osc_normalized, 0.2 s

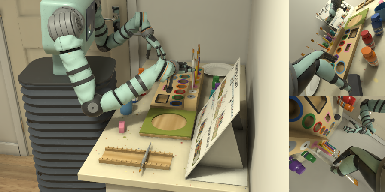R 515 -79 175, 91 34 -25, -35 94 0, 0, tips 13 30 104, 14 48 105, 6 37 56. L 351 187 120, 0 0 -100, -77 63 0, 80, tips 12 7 104, 18 -85 105, 3 -85 105. Base. Camera 425 -1572 780, -7 90 -44, 100 6 -3

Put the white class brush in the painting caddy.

[0.000, 0.002, -0.032, 0.007, -0.006, 0.000, 1.00, 0.000, 0.000, 0.000, 0.000, 0.000, 0.000, 0.000, 0.000, 0.000, 0.000, 0.000, 0.000, 0.000, 0.000, 0.000, -0.97, 0.000, 0.000, 0.000, 0.000, 0.000, 0.000, 0.000, 0.000, 0.000, 0.000, 0.000, 0.000]
